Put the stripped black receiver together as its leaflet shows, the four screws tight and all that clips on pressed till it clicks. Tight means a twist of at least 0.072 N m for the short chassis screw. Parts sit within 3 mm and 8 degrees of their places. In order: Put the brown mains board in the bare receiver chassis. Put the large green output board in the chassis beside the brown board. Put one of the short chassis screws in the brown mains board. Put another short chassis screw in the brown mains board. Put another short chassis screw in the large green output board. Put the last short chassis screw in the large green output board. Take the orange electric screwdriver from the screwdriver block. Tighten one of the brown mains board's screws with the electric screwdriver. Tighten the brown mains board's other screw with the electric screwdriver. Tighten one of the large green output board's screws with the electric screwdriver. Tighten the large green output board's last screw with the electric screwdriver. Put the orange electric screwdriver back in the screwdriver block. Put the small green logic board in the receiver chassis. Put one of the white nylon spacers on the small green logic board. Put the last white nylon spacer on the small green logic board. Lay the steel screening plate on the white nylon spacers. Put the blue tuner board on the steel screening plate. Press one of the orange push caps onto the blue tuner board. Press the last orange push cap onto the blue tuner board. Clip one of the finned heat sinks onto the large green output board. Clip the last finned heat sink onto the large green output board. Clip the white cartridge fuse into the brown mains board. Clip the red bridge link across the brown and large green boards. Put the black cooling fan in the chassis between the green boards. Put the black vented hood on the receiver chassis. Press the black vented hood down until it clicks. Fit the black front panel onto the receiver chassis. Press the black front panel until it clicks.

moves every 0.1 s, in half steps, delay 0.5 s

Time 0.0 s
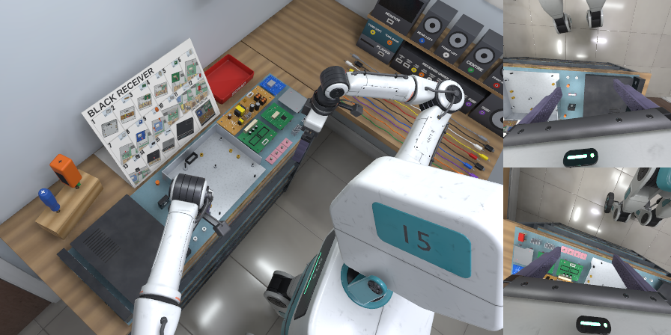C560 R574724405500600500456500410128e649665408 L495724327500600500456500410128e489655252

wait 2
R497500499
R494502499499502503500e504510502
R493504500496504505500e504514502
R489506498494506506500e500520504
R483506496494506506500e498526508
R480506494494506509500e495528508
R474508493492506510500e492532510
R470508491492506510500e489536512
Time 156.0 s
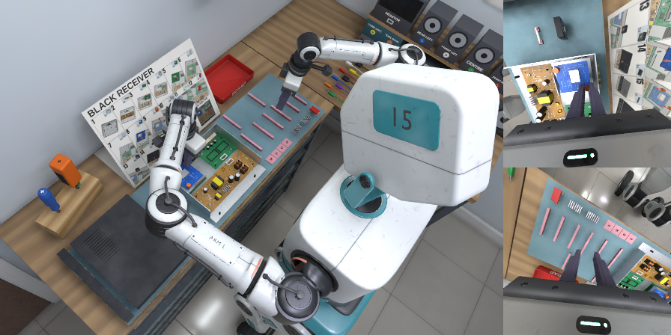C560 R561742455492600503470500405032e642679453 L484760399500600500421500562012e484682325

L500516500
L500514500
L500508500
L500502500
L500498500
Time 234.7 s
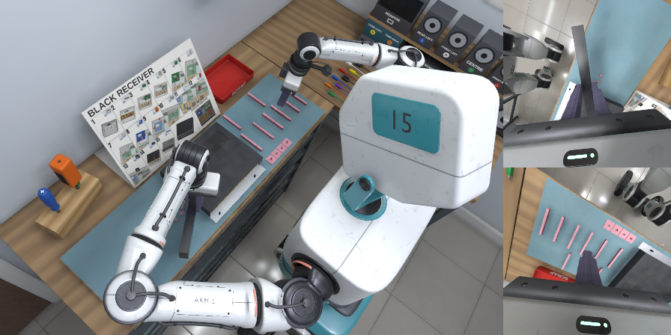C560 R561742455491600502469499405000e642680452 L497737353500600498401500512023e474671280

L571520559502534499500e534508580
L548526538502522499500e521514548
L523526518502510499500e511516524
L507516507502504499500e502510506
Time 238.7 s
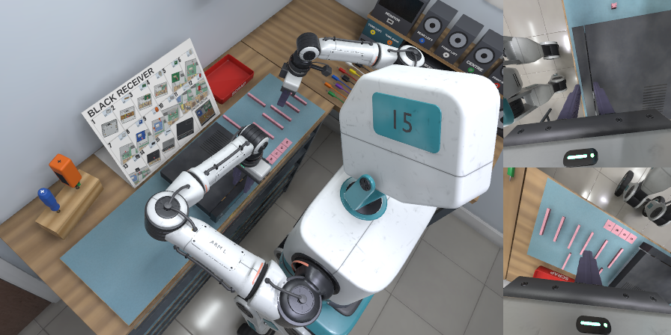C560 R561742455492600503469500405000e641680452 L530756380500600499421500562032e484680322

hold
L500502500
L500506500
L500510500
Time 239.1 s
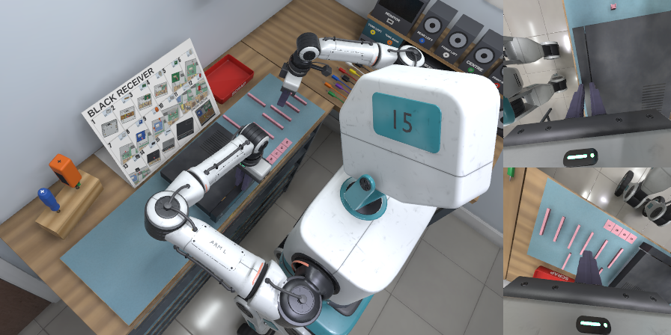C560 R561742455492600503469500405000e641680452 L530755380500600499421500562003e484679322

L500508500
hold
hold
L500510500e500498500
L500516500
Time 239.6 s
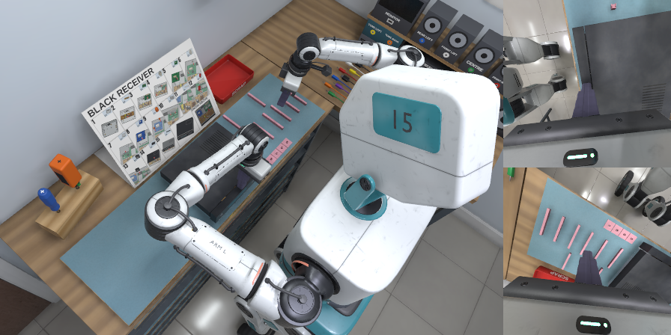C560 R561742455492600503469500405000e641680452 L530756380500600499421500562000e484679322

L500522500
L500526500
hold
hold
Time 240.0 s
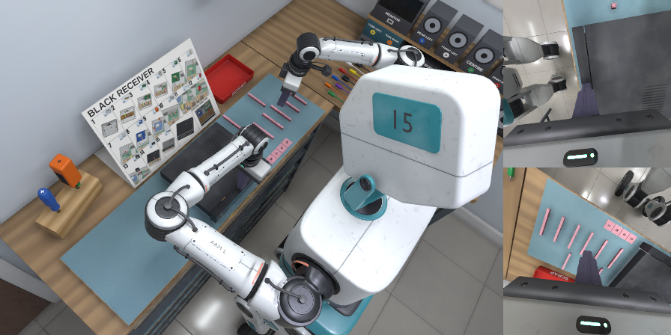C560 R561742455492600503469500405000e641680452 L530757380500600500421500562000e484680322

L500514500
L500506500
L502504499
hold
R500500500
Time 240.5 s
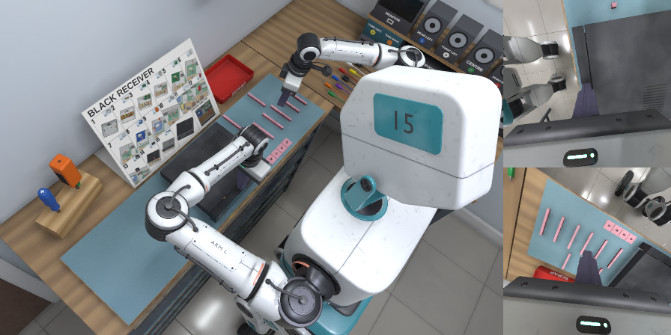C560 R561742454492600503469500405000e641680452 L530757380500600500421500562000e484679322

hold
L500500500
L500482500
L499460498
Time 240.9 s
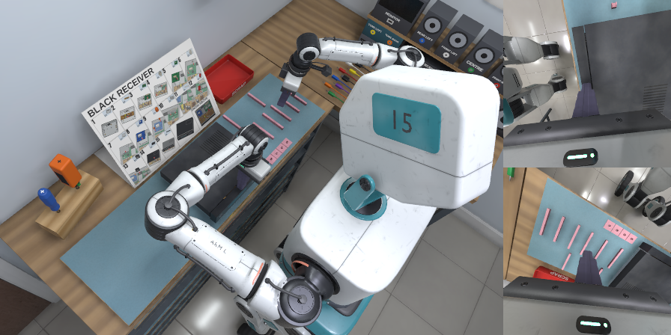C560 R561742455492600503469500405000e641680452 L530757380500600500421500562000e484679322

L491440489
L481428474500500500540
L464430452500500500540e477462441
L448440433500500500540e472466418
L445446428498500501540
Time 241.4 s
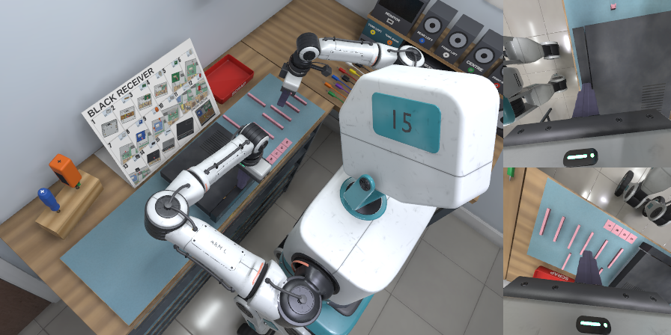C560 R561742455492600503469500405000e641680452 L530754380500600500421500562000e484679322

L448454433497500499540
L462466451497500499540
L475478468498500501535
L488490484
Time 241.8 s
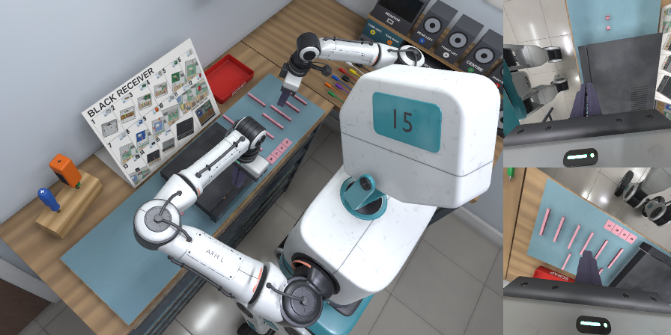C560 R561742455492600503469500405000e641680452 L524739373500600500421500562014e481671314

L497498495
hold
hold
R500500500500500500540
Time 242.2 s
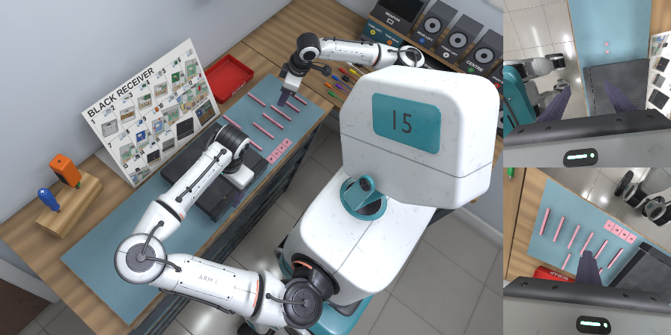C560 R561742455492600503469500405000e641680452 L514730360500600500421500562094e476668297

R500500500500500500540
R500500500500500500540
R500500500500500500540
R500500500500500500540
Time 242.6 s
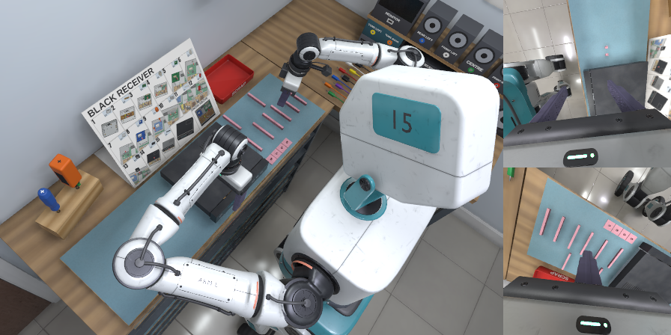C560 R561742455492600503469500405000e641680452 L513729359499600500421500562099e476667294

R500500500500500500540
R500500500500500500533
hold
hold
hold
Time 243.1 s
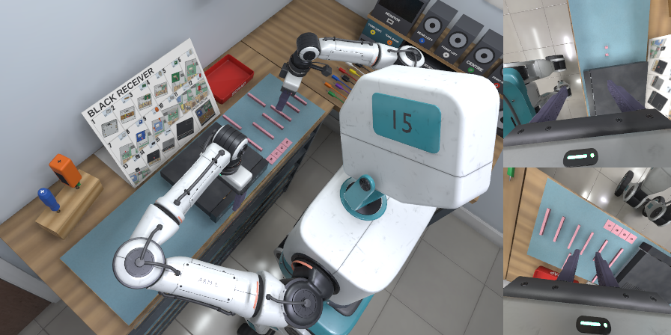C560 R561742455492600503469500405046e641680452 L513729359499600499421500562099e476667295

hold
hold
hold
hold
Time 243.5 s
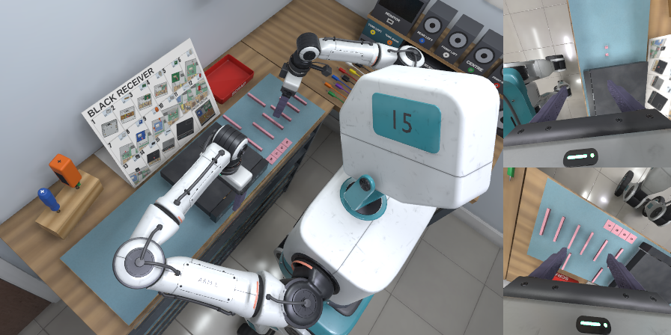C560 R561742455492600503469500405100e641680452 L513729359499600499421500562099e476667295

hold
hold
hold
hold
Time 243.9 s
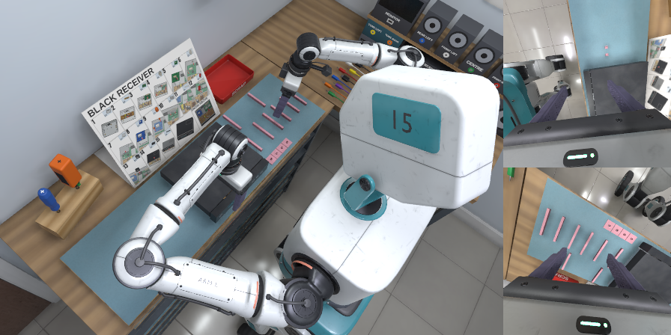C560 R561742455492600503469500405100e641680452 L513729359499600499421500562099e476667295

hold
hold
hold
hold
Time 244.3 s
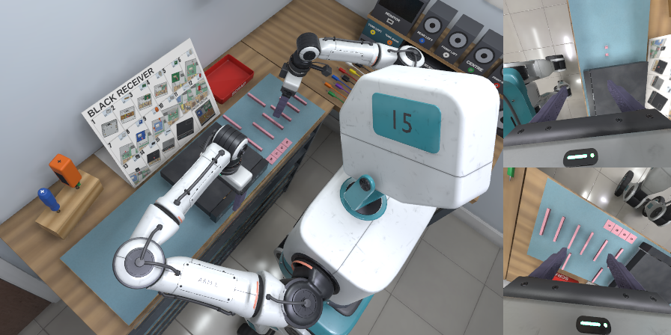C560 R561742455492600503469500405100e641680452 L513729359499600499421500562099e476667295

done
